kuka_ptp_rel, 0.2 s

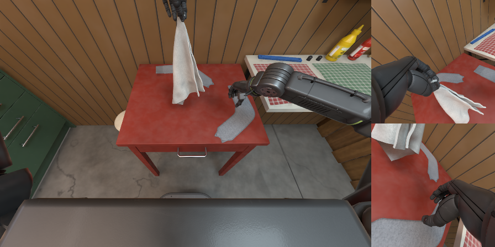R joints 72 62 -77 121 54 -65 48, 505 -202 932, 0 0 -100, 97 26 0, 39, tips 13 13 105, 17 66 106, 3 65 105, -10 66 102, -23 68 92. L joints 126 26 -102 89 94 -60 62, 574 10 1196, 5 -25 -97, -98 15 -9, 1, tips 14 -36 102, 18 -49 105, 4 -50 105, -11 -45 102, -23 -46 92. Torso joints 691. Base. Head 0 57. Camera 124 -1 1348, 54 0 -84, 0 -100 0

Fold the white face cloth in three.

R: GRIP(40.0)
L: PTP_REL {A1 -0.33, A2 0.02, A3 -0.66, A4 0.87, A5 -0.87, A6 0.49, A7 0.57}
L: GRIP(0.0)
